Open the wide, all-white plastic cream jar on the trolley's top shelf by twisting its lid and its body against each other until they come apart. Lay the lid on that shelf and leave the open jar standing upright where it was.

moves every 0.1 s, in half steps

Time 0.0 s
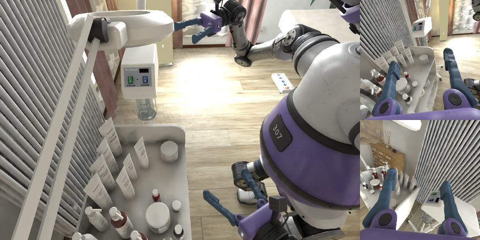C546 R505574422416511447447499584100e585630489 L531618311452512587587497549100e626650248

hold
Le504484480
Le507460450
Le508444434
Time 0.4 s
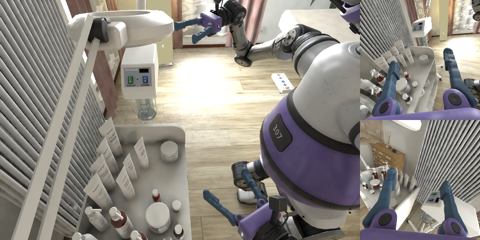C546 R505574422416511447447499584100e585630489 L531618311452513587587498549100e626646243

Le506436434
Le503434440
Le498434445
Le495436452
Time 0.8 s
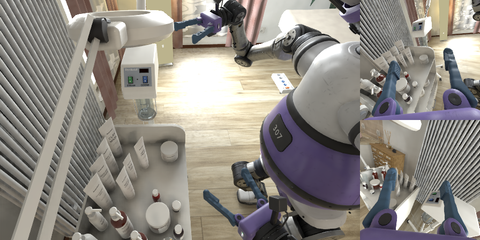C546 R505574422416511447447499584100e585631489 L531618311452513587587497549100e627632229

Le494436458
Le493438464
Le489442470
Le489446473
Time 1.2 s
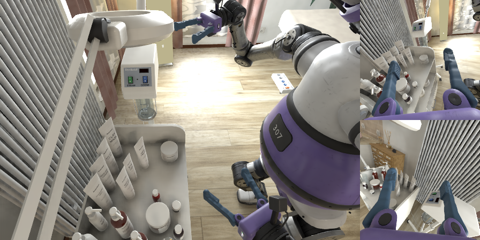C546 R505574422416511447447499585100e585630489 L531618311452512587587498549100e625618221

Le488450477
Le487454481
Le489456484
Le488460488
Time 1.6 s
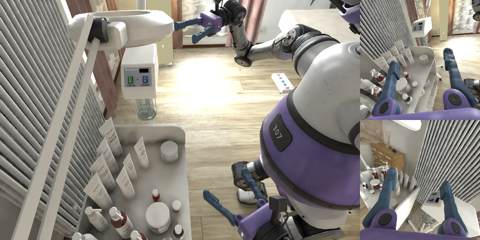C546 R505574422416511447447499585100e585630489 L531618311452512587587497549100e622607217

Le488464490
Le490466490
Le489468492
Le489470494
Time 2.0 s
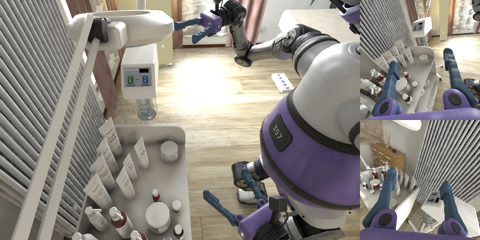C546 R505574422416511447447499585100e585630489 L531618311452512587587497549100e620599214

Le489470494
Le489472496
Le491476496
Le491474496
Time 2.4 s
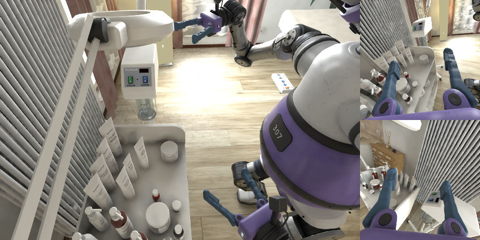C546 R505574422416511447447499585100e585630489 L531618311452512587587497549100e617593213

Le491474496
hold
Le494486499
hold
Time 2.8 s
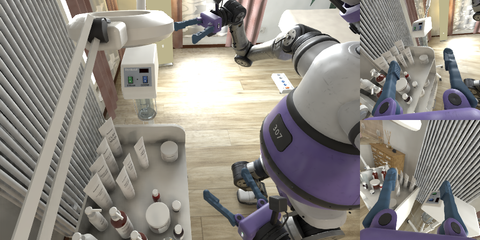C546 R505574422416511447447499585100e585630489 L531618311452512587587498549100e616589213

Le496486497
R499510496503500496492 L499508506500498500492
R494530487508500491500 L492520519498496500500
R491552474513500484500 L487538534496492497500
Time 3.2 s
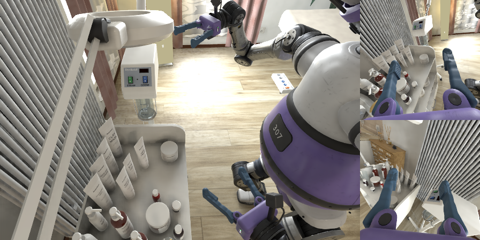C546 R504578420417517448446498584092e585630489 L530621314450513585586498551092e614592213

R486572465519500477500 L479548547496488497500
R485584461524500472500 L477556557496486497500
R485590461524500470500 L477560559494486497500
R485590459524500472500 L477562557494486497500
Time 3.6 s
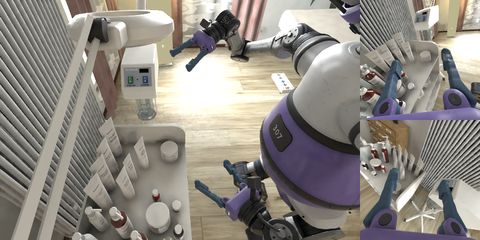C546 R501597412423543453446495584092e579625489 L524633327442517580580498559092e604608217

R488588457524500472500 L478564555494486497500e446566537
R488586457524500472500 L477564557495486495500e453572544
R488586457524500472500 L475562556493486495500e456572551
R488586457524500470500 L474562554493486497500e461568556
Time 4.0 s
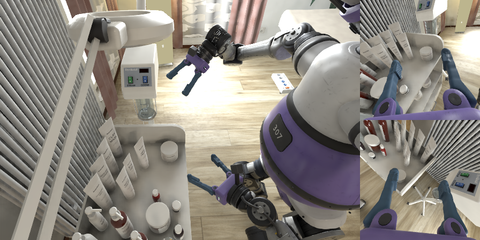C546 R498617402434566463445491583092e567627481 L519647339434521572574498568092e593624227

R488584455524500470500 L472562554494486497500
R488582455524500472500 L472560554496486497500
R488584455522500471500 L470562553494486497500
R486582453519500473500 L468562551494486497500
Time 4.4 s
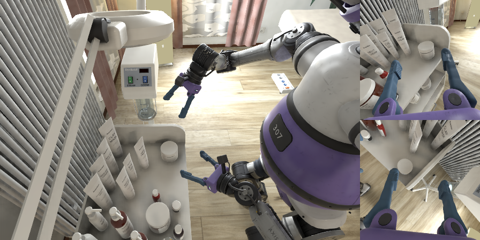C546 R495635392451584476442489581092e555629468 L512661351428525564566500575092e586638242

R487582449516500479500 L466560551494488497500
R488578447512500488500 L465556546496490497500
R489568449505500495500 L466550540
R490554453e499526461 L468542531
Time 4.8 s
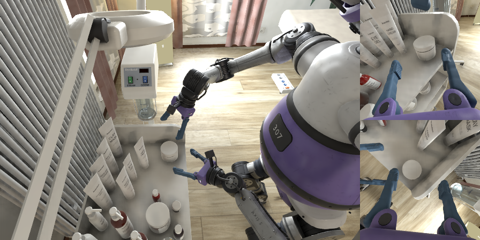C546 R493651380458589483441488580092e550632456 L504673361424527559562500579092e583648256

R493542462 L472530519
R495526473 L480518510
R498510487
L498502502
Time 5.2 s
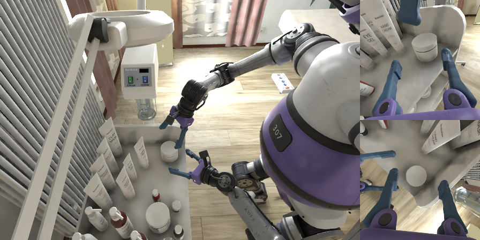C546 R492656376458589483441488580092e550636451 L500676363424527559562500579092e581650261

L500500500
hold
R500504502501500496500 L498502502500502500500
R498512502504500491500 L494508509500508500500
R496520501507500483500 L489512516500512498500
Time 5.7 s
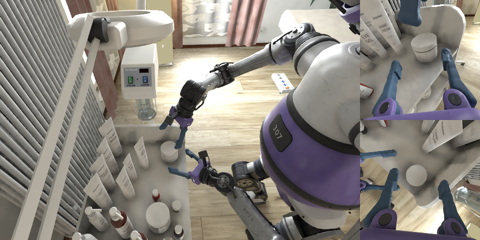C546 R492657376461591484441489580092e550635450 L500677364426527561564500577092e580650261

R494528501511500474500 L481516523500516498500
R494532501512500470500 L480518529500520500500
R498536502512500468500e473476472 L480518531500522500500
R500536502512500470500e470470474 L478516530498518500500
